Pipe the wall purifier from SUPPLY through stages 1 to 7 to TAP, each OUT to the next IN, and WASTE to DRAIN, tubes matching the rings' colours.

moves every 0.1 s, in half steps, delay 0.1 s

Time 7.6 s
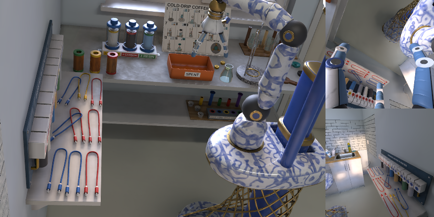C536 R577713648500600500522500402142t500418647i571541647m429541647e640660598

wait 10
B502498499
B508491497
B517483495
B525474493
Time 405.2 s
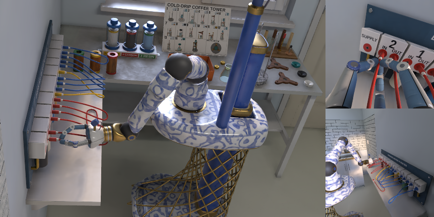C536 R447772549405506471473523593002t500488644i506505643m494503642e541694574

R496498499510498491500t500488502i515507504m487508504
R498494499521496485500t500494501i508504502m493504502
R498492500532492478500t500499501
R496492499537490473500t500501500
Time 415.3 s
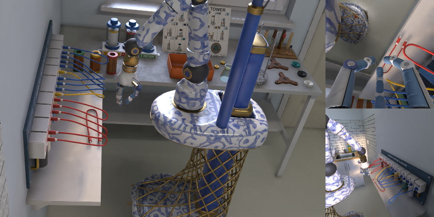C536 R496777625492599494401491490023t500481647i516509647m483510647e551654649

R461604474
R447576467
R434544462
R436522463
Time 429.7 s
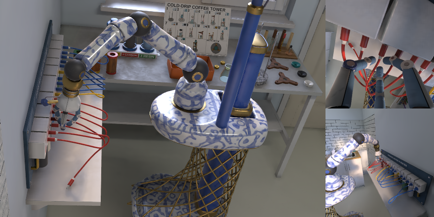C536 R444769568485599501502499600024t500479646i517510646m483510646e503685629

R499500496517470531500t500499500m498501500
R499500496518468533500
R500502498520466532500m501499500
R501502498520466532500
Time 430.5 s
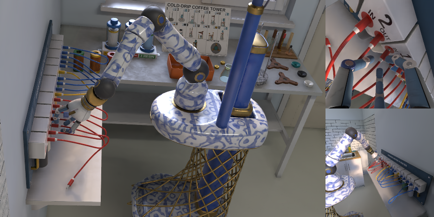C536 R443770567439579507465465587031t500477647i520512647m480511647e515674621

R500502498514476525500
R500502500510482518500
R498502500507488511500m501501500
R498500500503494505500
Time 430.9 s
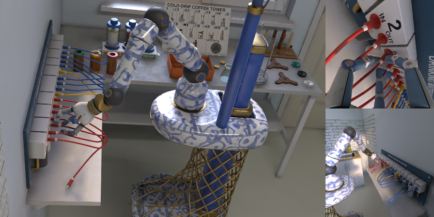C536 R443770567426567503459451577030t500477647i520512647m479510647e519673618

R498500500m501502500
Rt500499500
hold
Rm502503500
R494504501
R492508502t500502500i497498500m504501500
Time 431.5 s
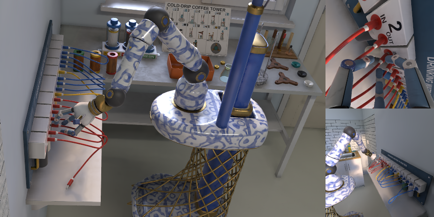C536 R443770567425566503459450576031t500477646i520512647m479511647e519673618

Rt500505500i496497500m505498500
Ri495497500
Rt500505500i500500499m505498500
Rt500505500i500500499m505498500
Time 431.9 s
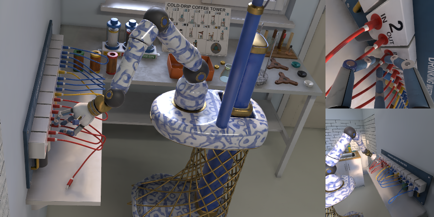C536 R442771567425566503458450576024t500481646i518510647m483510647e518673617

Rt500505500m505498500
Rt500505500m505497500
Rt500505500m505497500
Rt500505500m505497500
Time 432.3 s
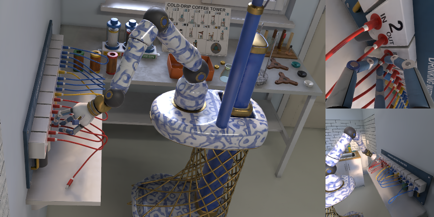C536 R442771567425566503458450576016t500486647i518510646m488507647e518674617

Rt500505500i500501500m505497500
Rt500504498i496498498m505497497
Rt500508496i490494496m510494494
Rt500508496i489493496m511493493
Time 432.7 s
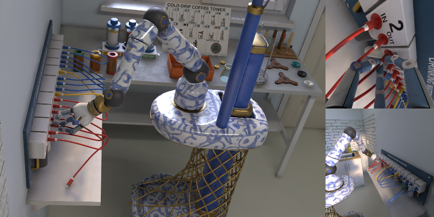C536 R442771567425566503458450576012t500490647i519511646m491506648e518674617

R494502501t500509496i488493496m512493493
R488502501500500500500t500510495i487493494m513492492
R482504502i486492494m514491492
R478504503t500511494i486492493m515491490
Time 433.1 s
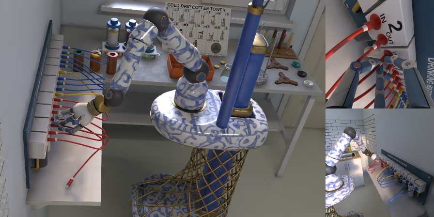C536 R442770567425566503459450576010t500491647i517510646m491505647e518674617

R474506502t500512493i485491493m517491489
R472506502t500514493i485491493m518491489
R470508503t500515492i485492493m520492488
R468508503t500516492i484491493m521492488
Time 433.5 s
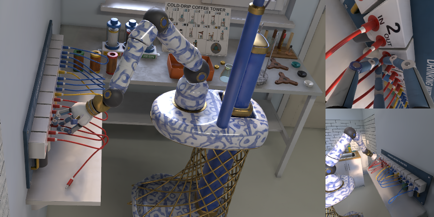C536 R440770567424566502458449576010t500489647i515508644m490502647e517674617

R470510503t500517491i483491492m522491487
R472510502t500518490i482490491m523491485
hold
Rt500519489i481489490m525490484
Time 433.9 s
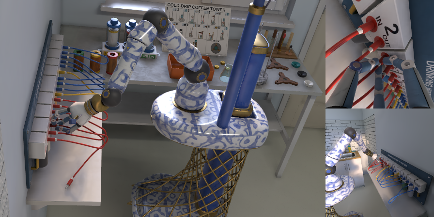C536 R439770567424566502458449575009t500489647i515508644m490502647e517675617

Rt500520489i480489489m525489483
Rt500520488i479488488m526488482
hold
R479510505
R487510505
R495508505
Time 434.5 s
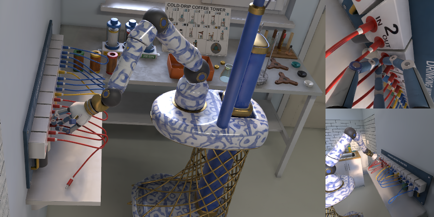C536 R439770567424565502458449575009t500490646i515508644m490502646e517675617

R501508504
R503508503
R503508503
hold
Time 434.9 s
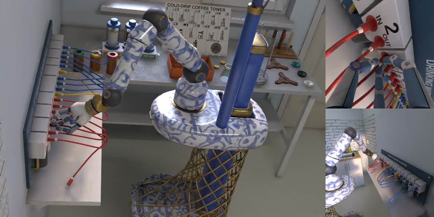C536 R440770567424565502459449576009t500490646i516508645m491503646e517674617

hold
R500500500500500500500
hold
hold
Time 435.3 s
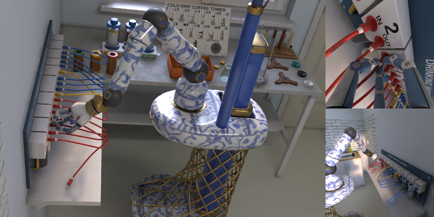C536 R440770567423564502460449576008t500490646i515508645m491503646e518674617

hold
R500500500500500500500
hold
hold
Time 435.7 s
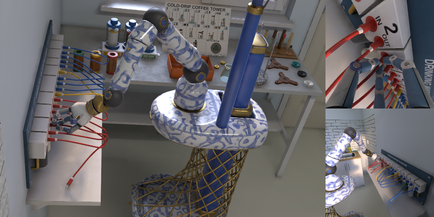C536 R440770567423563502460449576008t500490646i515508645m491503646e518674617

hold
hold
R500500500500500500500
hold
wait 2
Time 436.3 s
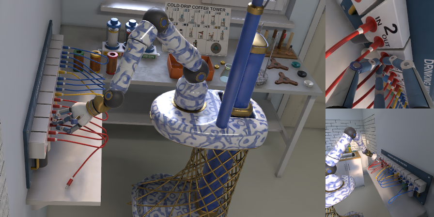C536 R440770567422563502460448576008t500490646i514508645m491503646e518674617

R500502502t500518489i480489488m524488483
R501506504501502494500t500509494i487493494m514494491
R503510503502502491500t500497499i497498500m500502498
Rt500491500i502502502m493506500
R500508502t500491500m492506500
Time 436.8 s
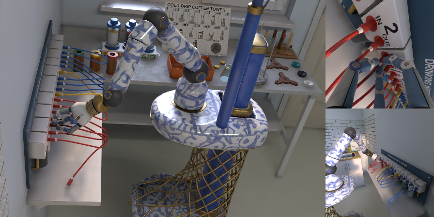C536 R440770567424564503459449576010t500489646i515508645m490504647e518674617

Rt500492501m492505501
Rt500494501i500501501
R499504502500500498500i499500501m494503501
hold
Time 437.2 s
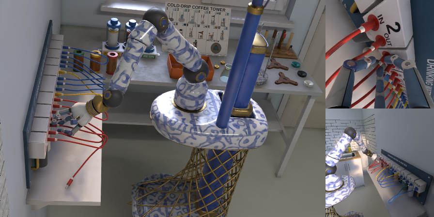C536 R440770567424565503459449576022t500480646i518510647m486509646e518674617

R500504502i498499500
R502502501t500499501i497499500m494503502
R503500503t500500501i497498499m493503502
R507492504501502496500i496498499
R519474504505504487500t500501500m493502503
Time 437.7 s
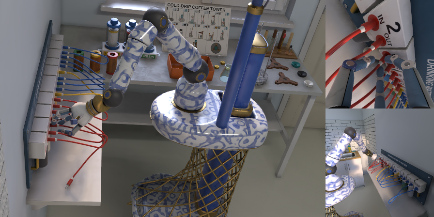C536 R440770567424566502459449576024t500479647i518511648m486509645e518674617

R533460492511506477500i497499499m493502503
R549460464516508463500t500502499i500500499m497501501
R563472434518510453500m503499499
R570486412520510446500m504498499
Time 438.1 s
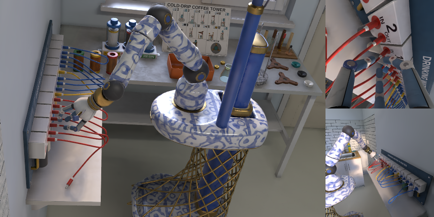C536 R447764565436576510454451574025t500480647i515509647m479511648e520672618

R572494401521510448500i501500500m504498499e461580419
R573500397521508450500e469598400
R574500401523500456500e492604387
R576500402524486470500e522600382
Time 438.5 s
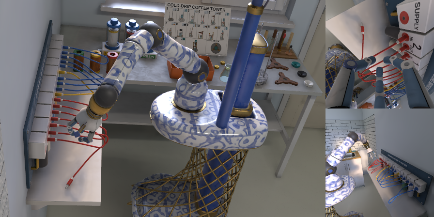C536 R463762545469591526442460571022t500481647i516509646m483509647e514686602

R571508410523472484500
R554522430523458495500
R528544463523452501500
R495572503519454504500
